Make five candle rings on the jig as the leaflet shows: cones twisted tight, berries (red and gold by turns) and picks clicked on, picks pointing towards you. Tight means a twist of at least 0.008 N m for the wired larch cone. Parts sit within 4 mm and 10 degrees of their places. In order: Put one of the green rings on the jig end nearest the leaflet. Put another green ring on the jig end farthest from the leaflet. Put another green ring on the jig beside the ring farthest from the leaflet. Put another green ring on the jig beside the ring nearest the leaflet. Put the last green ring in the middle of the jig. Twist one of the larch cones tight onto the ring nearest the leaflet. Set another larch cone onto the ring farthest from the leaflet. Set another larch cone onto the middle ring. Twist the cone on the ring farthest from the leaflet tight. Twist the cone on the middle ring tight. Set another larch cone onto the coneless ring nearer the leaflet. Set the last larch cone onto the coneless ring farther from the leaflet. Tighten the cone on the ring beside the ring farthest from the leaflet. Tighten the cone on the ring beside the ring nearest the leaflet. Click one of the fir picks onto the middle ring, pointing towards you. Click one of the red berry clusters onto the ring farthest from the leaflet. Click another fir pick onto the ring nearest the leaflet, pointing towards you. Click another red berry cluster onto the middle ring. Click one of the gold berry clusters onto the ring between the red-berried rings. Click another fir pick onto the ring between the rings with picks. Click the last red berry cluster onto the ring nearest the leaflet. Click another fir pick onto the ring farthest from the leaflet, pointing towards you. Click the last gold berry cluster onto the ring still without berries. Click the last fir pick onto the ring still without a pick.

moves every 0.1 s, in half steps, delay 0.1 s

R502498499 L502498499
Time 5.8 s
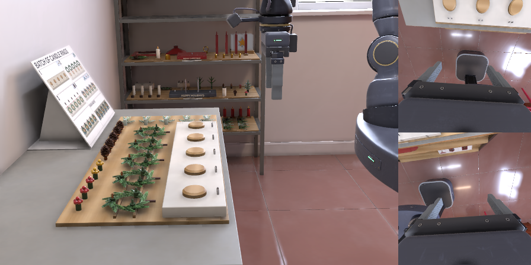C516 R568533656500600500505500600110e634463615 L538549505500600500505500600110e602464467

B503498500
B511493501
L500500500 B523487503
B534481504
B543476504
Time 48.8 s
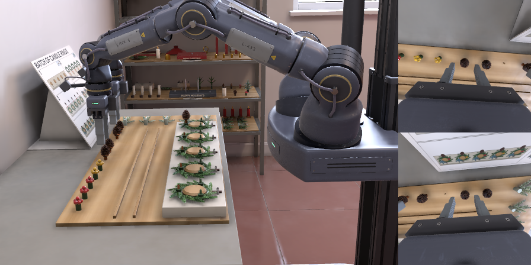C516 R434592612501600500502500600046e504503632 L434592564500600500503500600047e501508532

hold
hold
hold
R504510498 L504512498500498500500
R504524500499500503500 L506526499
R505536502e492520510 L506536499
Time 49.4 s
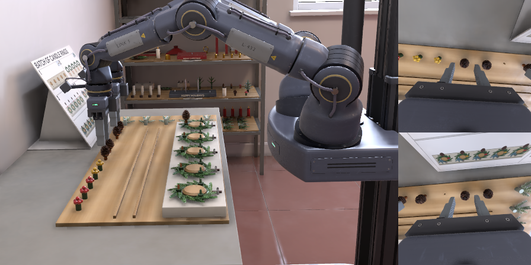C516 R435594612500600500502500600046e504504632 L434594564500600500502500600047e501508532

R505536502 L504536500
R504534498 L504534498
R504526498500500500475 L504526498500500500474
R502516499 L502516499
L502508499
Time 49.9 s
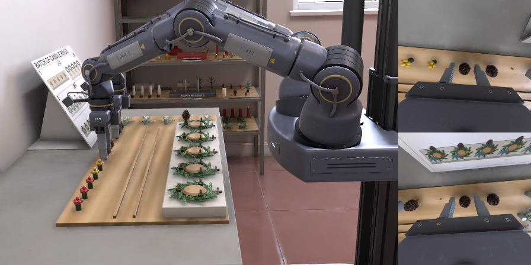C516 R435603612500600499502501600046e502508633 L434603564500600500502500600047e499512533

hold
R502498499
hold
R502500499
R502500499500500500493 L502498499500500500493
R502500499500500500504 L502498499500500500504
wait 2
R502482499 L502482499
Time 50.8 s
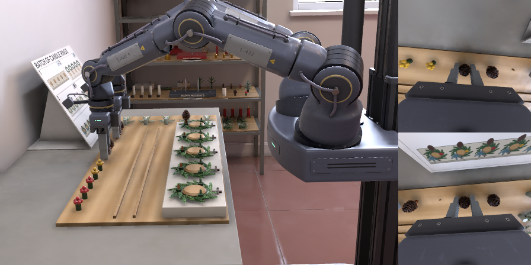C516 R435604612500600499502501600026e502509633 L434604564500600500502500600026e499513533

R504464498500496500500 L503468497500498500500
R516456486500478500500 L512460483501484502500
R526462470500458500500 L524462467501464502500
R542472452501432502500 L540470444500440500500
R554480440501412502500 L552480426500422500500
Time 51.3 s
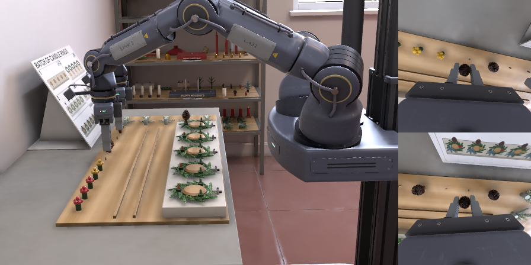C516 R439596608500600499481501598026e505503634 L437596560499600500484500599026e502505530

R561484432502400499500 L561484413500410500500
R562486430502394499500 L565484406500404500500
R562486430500394500500e508490503 L563486407500402500500
R560486430500396500500 L561486408502404499500
R561488432500396500500 L564486409502404499500
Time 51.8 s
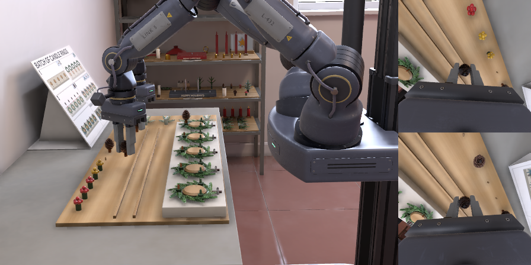C516 R455592590499600500409500542026e509496634 L454592537499600500415499553026e513487521

R562486430500394500500 L565486406499402498500
R563486431500394500500 L564486409499402498500
R561486432500396500500 L562486410500402500500
R560486430500396500500 L564486409500402500500
R562486430502394499500e487512482 L565484406500402500500
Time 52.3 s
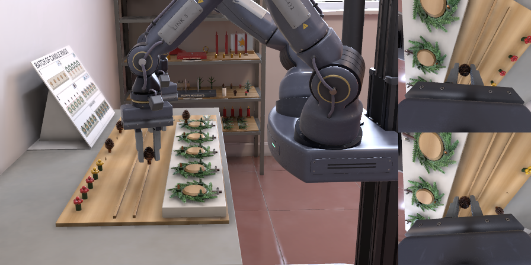C516 R471589572499600500414499449026e510495631 L470589512499600501406500466026e525476515

R561488432500396500500 L561486413499408498500
R558490438499404498500 L555488422499416498500e527484481
R547492450499420498500 L546494437499430498500
R537500461500438500500 L535500451500448500500
R524510476500462500500 L520512471498470501500
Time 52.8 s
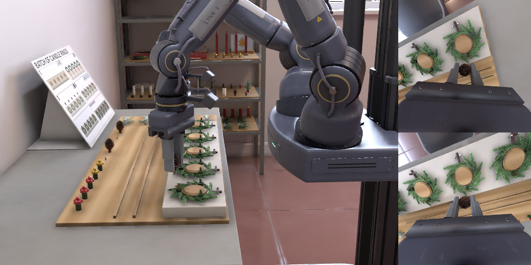C516 R485586556500600500482500402026e507497626 L485586492500600501455501411026e535470510

R513518490500482500500 L509518487498486501500
R504514498
L503502501
hold
hold
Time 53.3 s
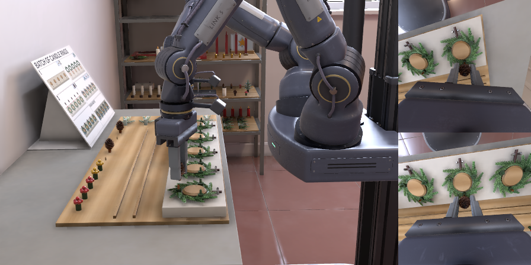C516 R488589554500600500495500400026e506499623 L487589489500600500464500407026e534470509

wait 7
R499506503 L501506502
R499512503 L498512501502500499500
R499516503 L498514501
R501514502502500499507 L501514502500500500507
R501512502 L503512501
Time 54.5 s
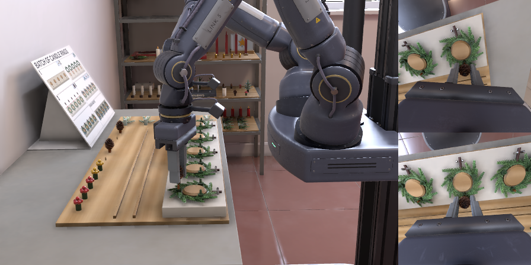C516 R487591554500600500494500400026e505500623 L486591489500600501464501407026e531472509

R501510502500508500500 L503510501500508500500
R503504501499550503500 L503504501500550500500
R503502501499594503500 L503502501500594500500
R503502501500618500500e513478481 L503502501500618500500
R503502501500622500500 L503502501500622500500
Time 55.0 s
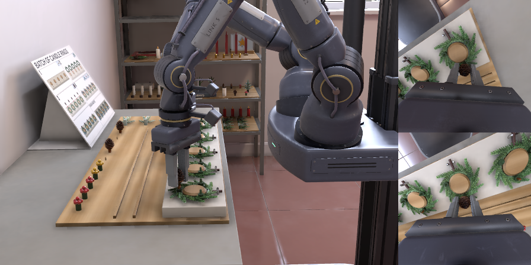C516 R487593554500600500460500408026e506498621 L486593489500600500435500424026e531472505

R503502501500624500500 L502502499500626500500
R503502501501624502500 L502502499503626501500
R502502499501622502500e515480475 L502502499503624501500
R502502499500622500500 L502502499500622500500
R503502501500624500500 L502502499498624501500
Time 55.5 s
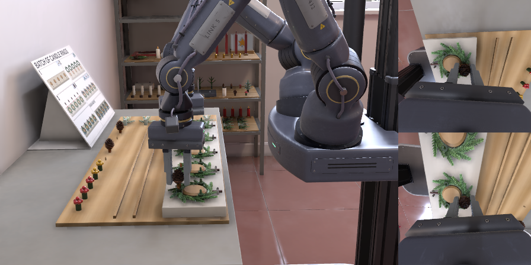C516 R487593554500600501400500495026e511492615 L486593489500600501403500525026e534473495

R501502502500622500500 L502502499501622502500
R501502502501624502500 L502502499501626502500
R500502500501622502500 L502502499500622500500
R500502500501622502500 L502502499498624501500
R500502500500620500500 L502502499498622501500
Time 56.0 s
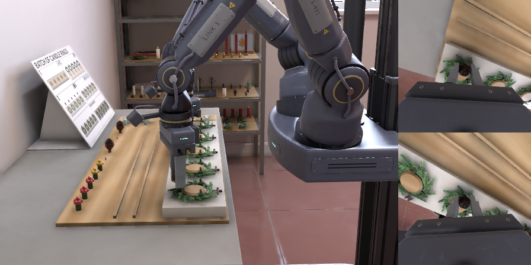C516 R487593554500600501454499589026e517485607 L486593489500600501482499598026e537475486

R501502502500622500500 L502502499500622500500
R501502502501624502500e522488466 L502502499500624500500
R501502502501622502500 L502502499501622502500
R501502502501622502500 L502502499499624503500
R501502502501622502500 L500502500499624503500
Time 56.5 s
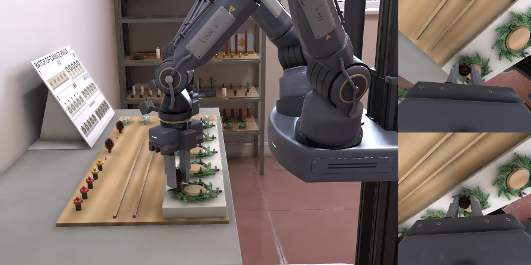C516 R487594554501600501559499580026e523481598 L486594489501600501581499559026e539478479

R501502502501624502500 L501502502499626503500
R501502502501620502500 L501502502501622502500
R501502502501616502500 L501502502500616500500
R501502502501574502500 L501502502500574500500e503514479
hold
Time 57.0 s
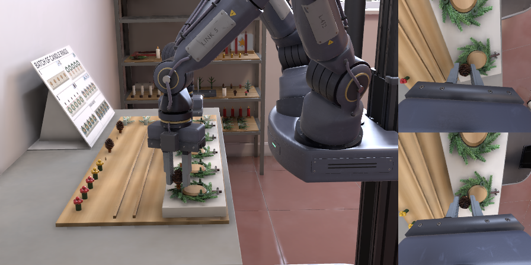C516 R487594554501600501599500484026e531479587 L486594489501600501589500455026e540481473

R501502502498504501500 L501502502501506502500
hold
hold
R501502502500500500512 L501500502500500500512
hold
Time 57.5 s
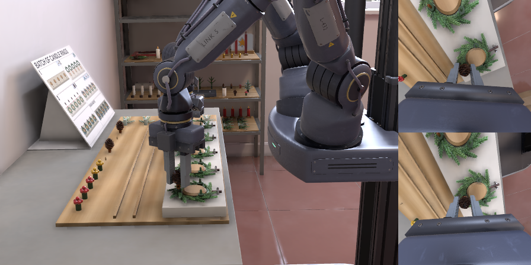C516 R487594554500600500596500472026e532479586 L486594489500600501583500444026e541482471

hold
hold
hold
L503498501
R503498501500490500500 L503498501498492501500
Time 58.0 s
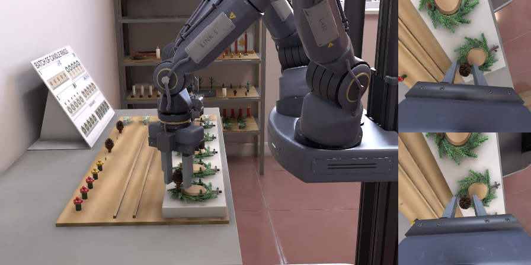C516 R487594554500600500596500472038e532480586 L486594489500600501583500444038e541482471

R503498501500448500500 L503498501498450501500
R501498502500404500500e473502537 L501498502500406500500
R501498502500382500500 L501498502500382500500
R501498502500380500500 L501498502499378498500
R503498501499376498500 L504498500499376498500
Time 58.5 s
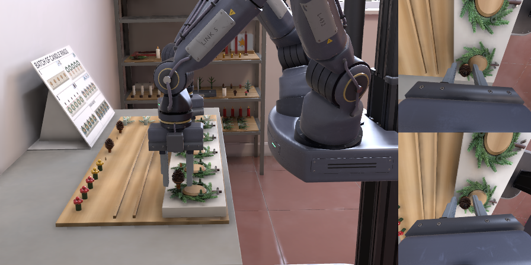C516 R487594554500600501592500539038e528480592 L486594489500600501600500508038e540480475

R503500501499376498500 L503498501500376500500
R503500501499376498500 L503498501500376500500
R503500501500378500500 L503498501500376500500
R501498502500380500500 L501498502499380498500
R503498503499376498500e468522541 L503500503499376498500
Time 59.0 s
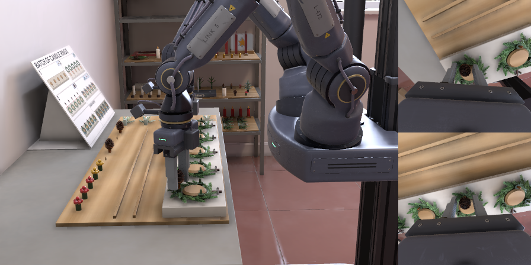C516 R487594554500600501505499600038e521483601 L486594489500600501535499594038e538476482

R501500502499378498500 L502500504500376500500
R502500504499380498500 L502498504500380500500
R503498501500376500500 L503498501499376498500
R503498501500378500500 L501498502499378498500
R503500501499380498500 L501498502500380500500
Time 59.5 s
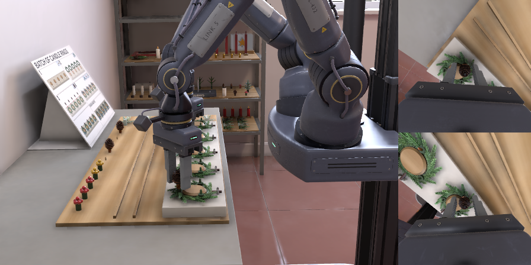C516 R487594554500600501412500547038e514488611 L486594489501600501430500572038e535474490

R501500502499378498500 L501498502500378500500e491496528
R501500502500380500500 L503498501500380500500
R503500501500376500500e478532528 L503498501499378498500
R503498501499376498500 L501498502499378498500
R501498502499378498500 L501498502499378498500
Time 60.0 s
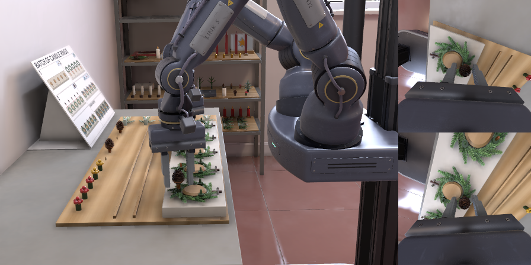C516 R487594554500600501419501441038e508495618 L486594489501600501405501469038e533473498

R501498502500378500500 L501498502498376501500
R503500501500388500485 L503498501498388501485
R503500501498428501500 L503500501500430500500
R501498502498474501500 L501500502500474500500
R503498501500496500500 L501498502
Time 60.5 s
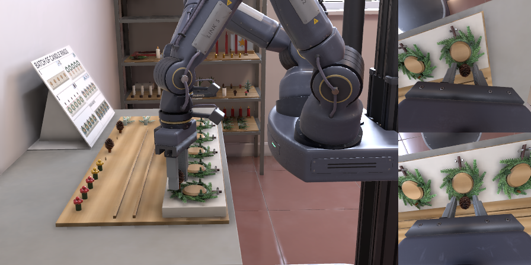C516 R487594554500600501494501400037e504501622 L486594489500600501464501407034e530473509

hold
hold
hold
hold
R500500500500550500500e502496495 L503500501500550500500
R502500499500600500500 L503500501500600500500
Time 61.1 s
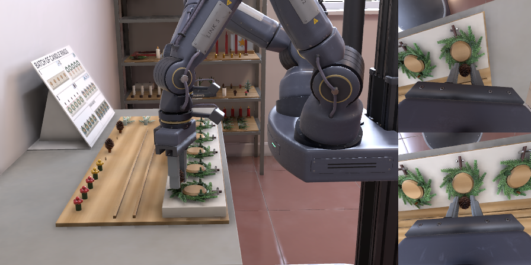C516 R487594554500600501491501400026e504501622 L486594489500600501461501408026e529473509

R503500501501620502500 L502498499500620500500
R503500501501620502500 L502498499501620502500
R501500502500620500500 L503500501501620502500
R501500502500622500500e515478480 L503500501500622500500
R501500502501620502500 L501500502500620500500
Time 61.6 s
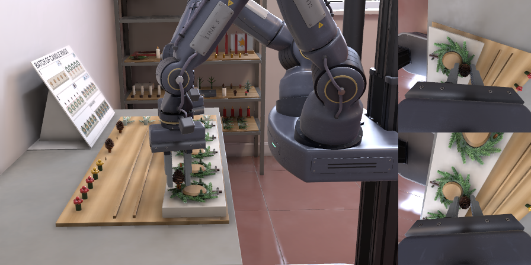C516 R487594554501600501407501463026e508495617 L486594489500600501400500493026e533473499

R503500501501624502500 L500498500501622502500
R503500501501624502500 L502498499501622502500
R502500499501622502500e519482474 L503500501500624500500
R500500500500622500500 L503500501500622500500
R501500502500620500500 L501500502501620502500
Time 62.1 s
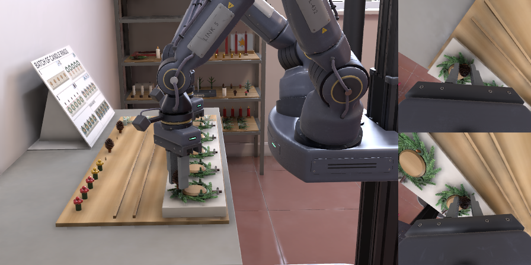C516 R487594554500600501426500567026e514488610 L486594489501600500451500587026e535474489

R501500502501624502500 L501500502501622502500
R501500502501622502500 L503500501500620500500
R501500502501622502500 L501500502500622500500
R501500502501622502500 L501500502501622502500
R501500502501622502500 L500500500501622502500e506514464
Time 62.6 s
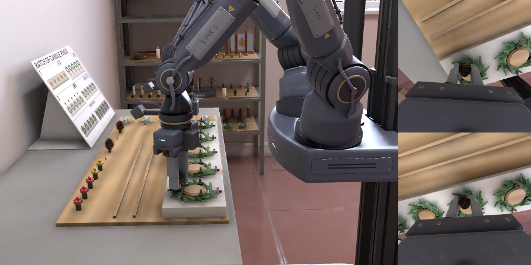C516 R487594554501600501529499596026e520483602 L486594489500600501556499583026e538477482

R501500502501622502500 L503500501500624500500
R501500502501622502500 L501500502500624500500
R501500502501620502500e524496465 L501500502501620502500
R501502502501622502500 L501500502501622502500
R501502502499612503500 L503500501500612500500
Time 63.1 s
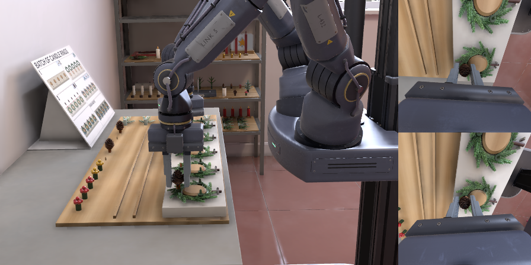C516 R487594554501600501599499516026e528480591 L486594489500600501599500485027e540480474

R500500500499574503500 L501500502500574500500
R501500502500526500500
R503500501500506500500 L503500501500506500500
hold
hold
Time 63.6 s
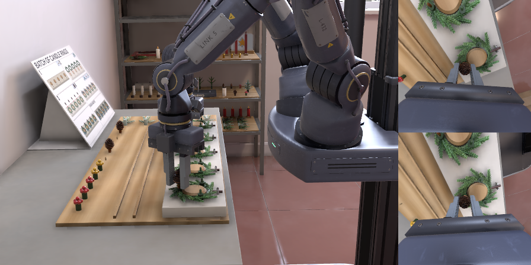C516 R487595554500600501596500472026e531480586 L486595489500600501583500444026e540482471

R503498501500500500520 L503498501498500501520
hold
L503498501500500500500
hold
hold
R501498502
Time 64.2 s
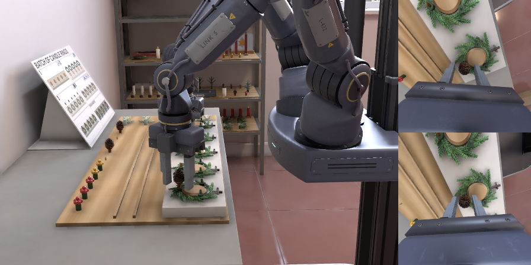C516 R487594554500600501596500472043e532480586 L486595489500600501583500444046e540482471

hold
hold
R501484502 L503480503
R501466502 L503460503
R502448504 L500442504500498500500
R499442507500496500500 L496438511500494500500
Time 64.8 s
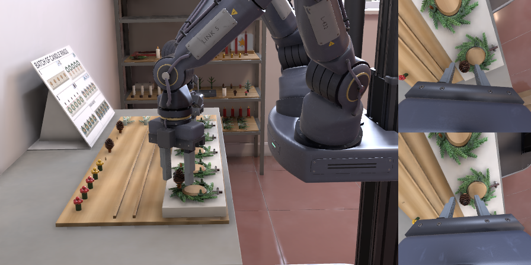C516 R487591554500600501596500472046e533478587 L486591489500600501583500444046e543480472

R488454521500484500500 L483456534500478500500
R474472543500472500500 L468478561500460500500
R457492568500456500500 L452496588499442498500
R446504584499442498500 L442506608499430498500
R437508597499432498500 L438510619498422501500
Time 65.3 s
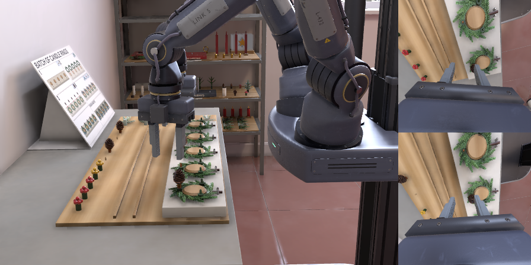C516 R481582562500600501600500492046e533475597 L479582501500600501595500469046e539478477

R433510603500428500500 L437510621498418501500
R430510607498426501500 L436508624500416500500
R432510602498426501500 L437508621500418500500
R431510604500426500500 L435508622499418503500
R430510607501426502500 L435510622499418503500
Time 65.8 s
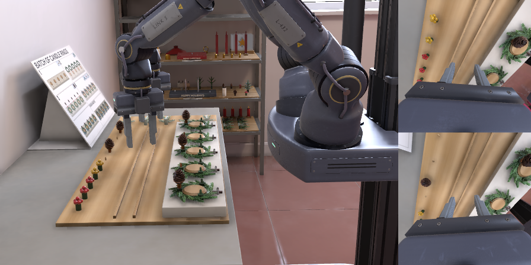C516 R463584589500600500584500554046e521480616 L461584532501600500591499541046e518485497

R433510603501426502500 L436510620500418500500
R432510602500426500500 L437510621500418500500
R436510595500430500500 L439508616501422502500
R442510588501436502500 L442508608501426502500
R452510573501446502500 L450510591501436502500
